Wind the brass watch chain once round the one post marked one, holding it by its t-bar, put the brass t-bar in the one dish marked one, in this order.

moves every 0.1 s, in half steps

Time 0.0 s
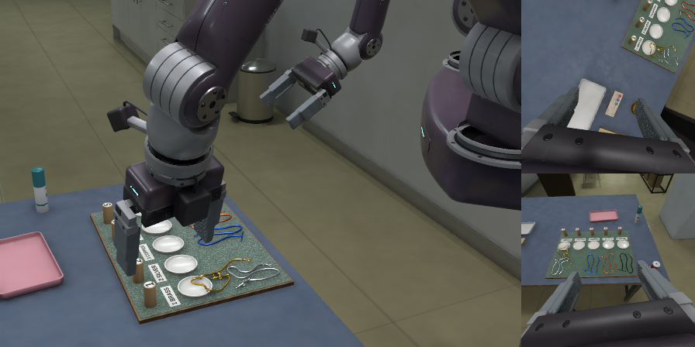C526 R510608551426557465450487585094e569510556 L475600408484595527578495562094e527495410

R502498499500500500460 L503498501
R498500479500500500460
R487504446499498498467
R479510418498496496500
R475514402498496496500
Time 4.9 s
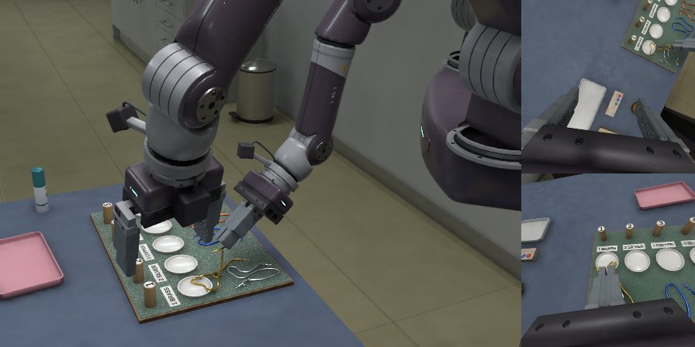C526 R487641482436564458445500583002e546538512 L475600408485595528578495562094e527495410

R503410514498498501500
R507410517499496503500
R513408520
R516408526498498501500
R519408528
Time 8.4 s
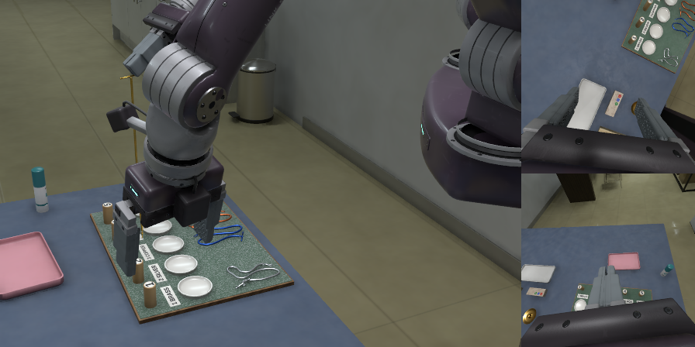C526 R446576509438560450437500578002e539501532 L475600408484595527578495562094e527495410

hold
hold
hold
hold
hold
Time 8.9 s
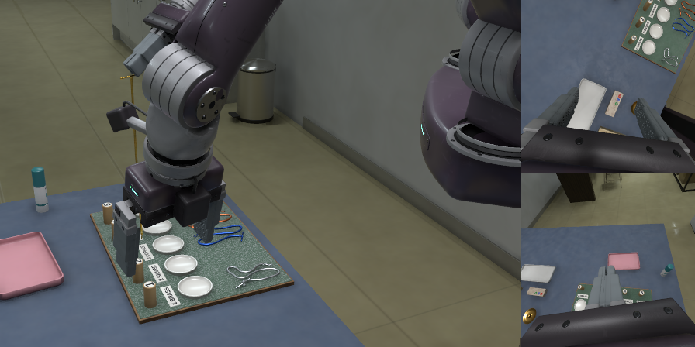C526 R447576509438560450437500578002e539501532 L475600408484595527578495562094e527495410

hold
hold
hold
hold
R512518485
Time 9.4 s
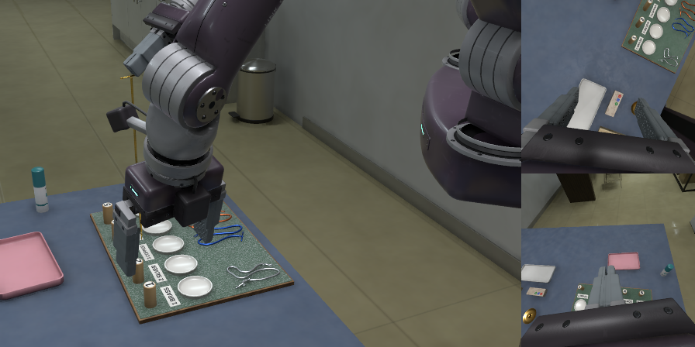C526 R447576509438560450437500578002e539501532 L475600408484595527578495562094e527495410

R522540465
R528558451
R533570442500498500500
R534574437
R534576437500498500500
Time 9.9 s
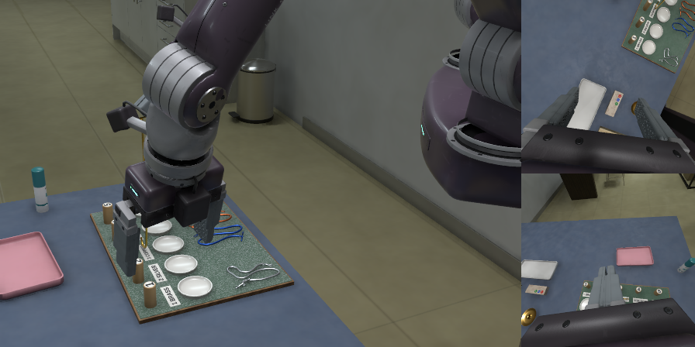C526 R453592496438560449437500577002e538508525 L475600408484595527578495562094e527495410

R535578438e488546465
R535580438498498501500e486550465
R535580438498498501500
R534578439
R534576439501498502500
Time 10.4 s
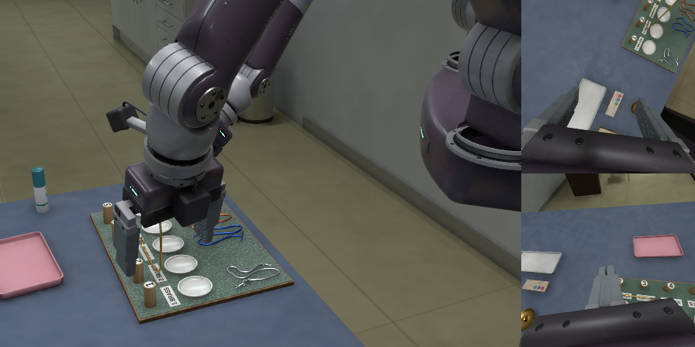C526 R462615478439560448435500576002e536523515 L475600408484595527578495563094e528495410

R536576440
R536570440500498500500
R534564441498496501500
R525558440498496501500
R513552439
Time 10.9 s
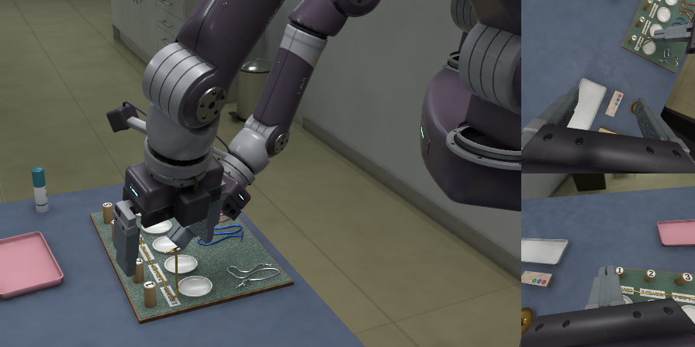C526 R470634461440560447433500575002e536539503 L475600408484595527578495562094e528495410

R491544439500496500500
R468534444
R447524460500496500500
R434516478498496501500
R428508504498496501500
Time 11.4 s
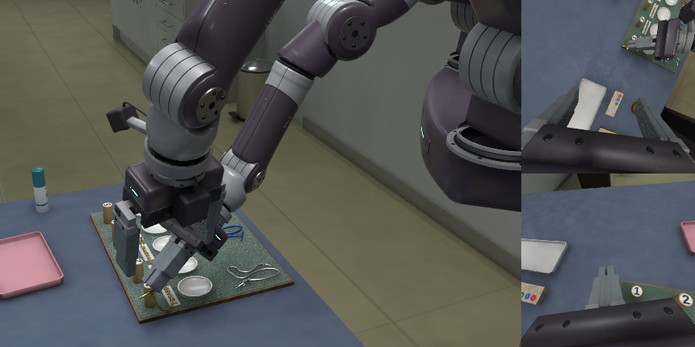C526 R460644448443560444431501572002e532554497 L475600408484595527578495563094e528495410

R430504530
R445500554
R464496569
R490496575
R517496575
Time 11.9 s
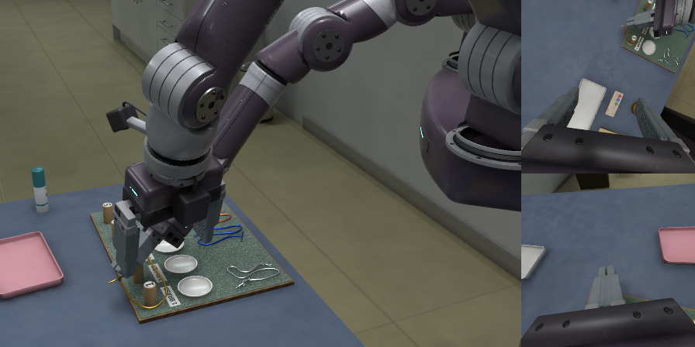C526 R448645462443560444430500571002e526559506 L475600408484595527578495562094e528495410

R543496561
R565500545
R574510529
R576518516
R575524505
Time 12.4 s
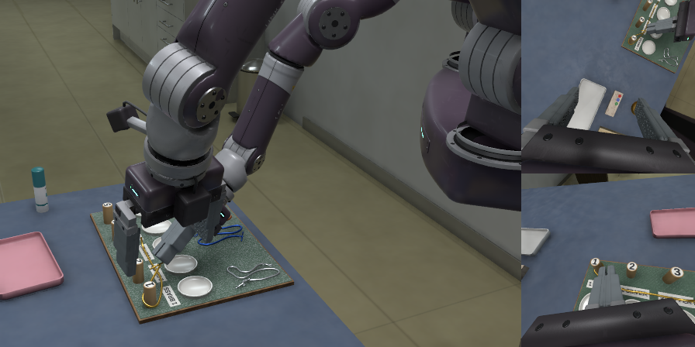C526 R464647473443560444430500572002e530552512 L475600408485595527578495562094e528495410

R571528501
R556534500
R538534500
R523530501
R513522502
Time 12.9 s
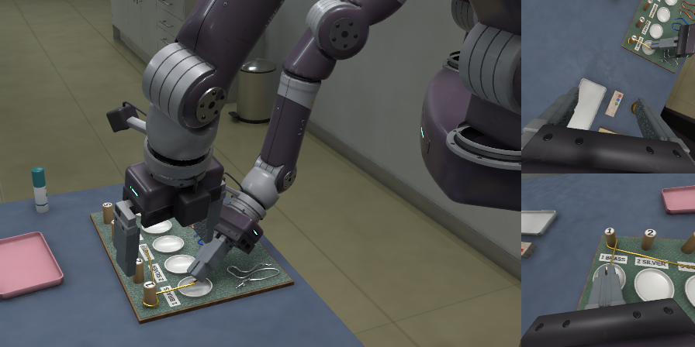C526 R476656473443560444430500571002e533557511 L475600408484595527578495562094e528495410

R505512502
hold
R503498501
hold
R503498501500500500511
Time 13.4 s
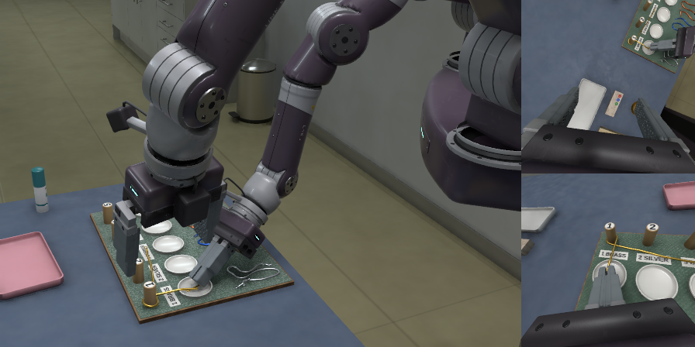C526 R477658473443560444430500571002e534558511 L475600408484595527578495562094e528495410

hold
hold
hold
hold
R503486501
R503470501
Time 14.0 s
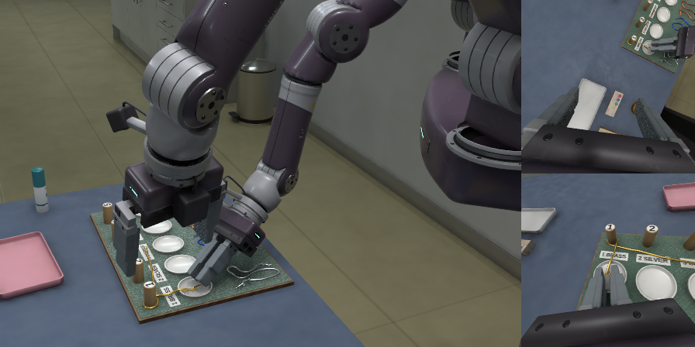C526 R477656473443560444430500571013e534557511 L475600408485595527578495562094e528495410

R505456504
R508444507500500500540
R513432511500500500540
R519424519500498500540
R525422525500498500540
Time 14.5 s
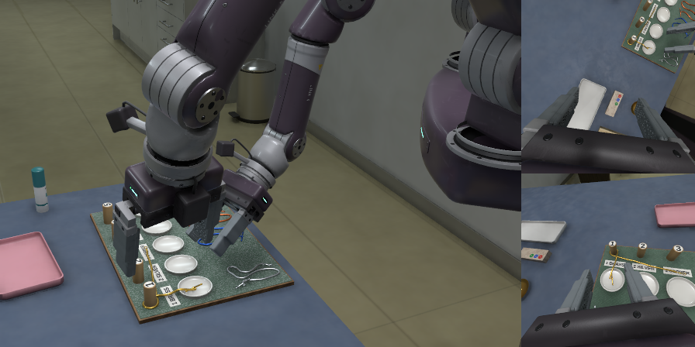C526 R480639476443560444430500571068e535541513 L475600408485595528578495562094e528495410

R531426529500500500540
R531436529498500501512
R529446525e510446519 Le500502500
R521466518
R509486509
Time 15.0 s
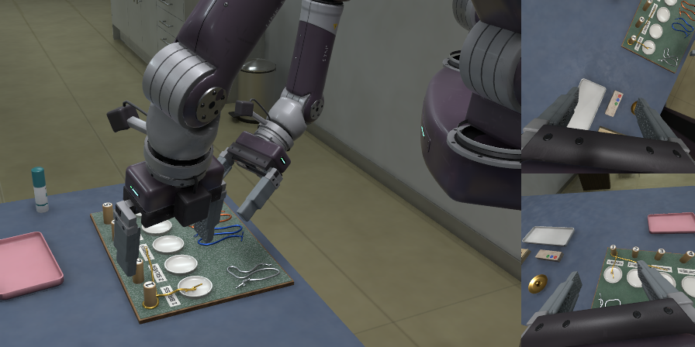C526 R487625483443560444430500571094e539525518 L475600408485595527578495562094e528495410

hold
R501498502
hold
hold
hold
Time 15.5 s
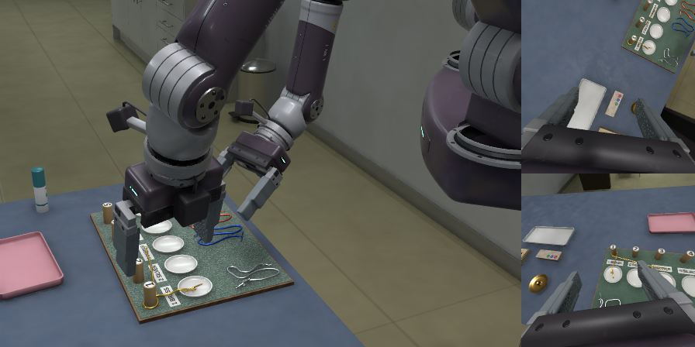C526 R487625483443560444430500571094e539525518 L475600408484595527578495562094e528495410

hold
hold
hold
hold
hold
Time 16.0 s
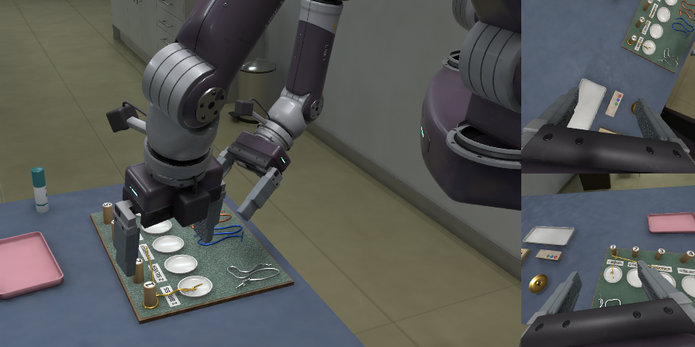C526 R487625483443560444430500571094e539525518 L475600408484595527578495562094e528495410

done
